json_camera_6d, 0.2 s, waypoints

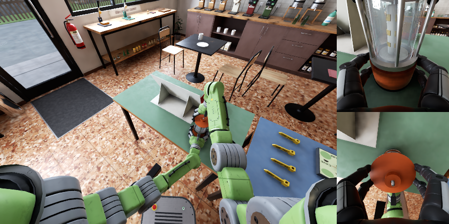R 221 56 768, 0 65 76, 93 27 -24, 89, tips 19 -54 146, 18 52 146, -18 53 146, -18 -53 146. L 220 132 856, 34 -56 75, 94 26 -22, 83, tips 18 51 146, 18 -49 147, -18 -49 147, -18 51 147. Base. Camera 769, 0 -65 -76
{"right": {"position": [0.221, 0.056, 0.768], "rotation": [0.360, -0.713, 0.602, 0.933, 0.272, -0.235], "gripper": 0.089, "thumb": [0.019, -0.054, 0.146], "index": [0.018, 0.052, 0.146], "middle": [-0.018, 0.053, 0.146], "ring": [-0.018, -0.053, 0.146]}, "left": {"position": [0.220, 0.132, 0.856], "rotation": [0.071, -0.784, -0.617, 0.939, 0.261, -0.223], "gripper": 0.083, "thumb": [0.018, 0.051, 0.146], "index": [0.018, -0.049, 0.147], "middle": [-0.018, -0.049, 0.147], "ring": [-0.018, 0.051, 0.147]}, "base": [0.000, 0.000, 0.000]}

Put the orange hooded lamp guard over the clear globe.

{"right": {"position": [0.221, 0.058, 0.770], "rotation": [0.359, -0.714, 0.601, 0.933, 0.272, -0.235], "gripper": 0.075, "thumb": [0.018, -0.045, 0.147], "index": [0.018, 0.039, 0.147], "middle": [-0.018, 0.038, 0.147], "ring": [-0.018, -0.037, 0.147]}, "left": {"position": [0.220, 0.132, 0.856], "rotation": [0.071, -0.782, -0.620, 0.939, 0.262, -0.223], "gripper": 0.068, "thumb": [0.018, 0.028, 0.144], "index": [0.017, -0.008, 0.139], "middle": [-0.019, -0.008, 0.139], "ring": [-0.019, 0.007, 0.140]}, "base": [0.000, 0.000, 0.000]}
